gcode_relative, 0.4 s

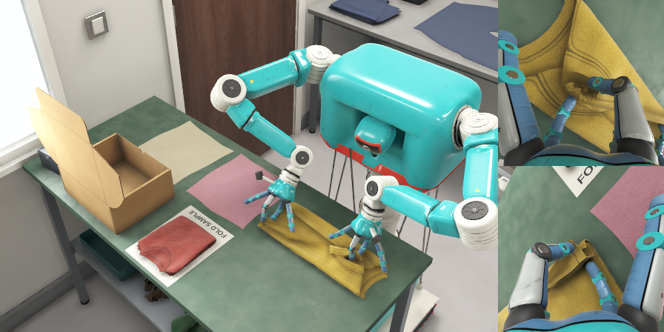R 428 -144 29, 71 0 -71, -71 0 -71, 26, tips 0 -21 123, 93 0 111, 0 19 122, -93 0 111. L 369 142 38, 38 -1 -92, 92 0 38, 26, tips 0 21 123, 90 0 113, 0 -19 122, -89 0 115. Base. Camera 1312 677 1257, -54 -54 -64, -69 72 -3

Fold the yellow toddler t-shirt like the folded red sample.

T1 G91 G1 X0.0 Y0.0 Z0.0 A0.0 B0.0 C0.5 S37.3
T1 M100 (thumb) 0.0 3.6 0.0
T1 M100 (middle) 0.0 -1.1 0.1
T1 M100 (ring) -1.2 0.0 -0.3
T2 G91 G1 X0.0 Y0.0 Z0.0 A0.0 B0.0 C0.0 S37.0
T2 M100 (thumb) 0.0 -3.4 0.0
T2 M100 (index) 3.3 0.0 -2.3
T2 M100 (middle) 0.0 2.6 -0.7
T2 M100 (ring) -2.4 0.0 -2.5
